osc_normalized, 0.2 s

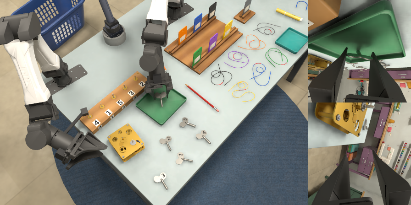R 453 -343 67, 82 42 -39, 19 45 87, 46. L 394 -50 28, 51 -26 -82, 54 84 6, 44. Camera 857 -385 898, -44 29 -85, 62 79 -5

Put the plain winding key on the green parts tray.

[-0.039, -0.046, 0.168, 0.000, -0.019, -0.055, -1.00, -0.014, 0.003, -0.047, -0.003, -0.004, -0.003, 0.11]
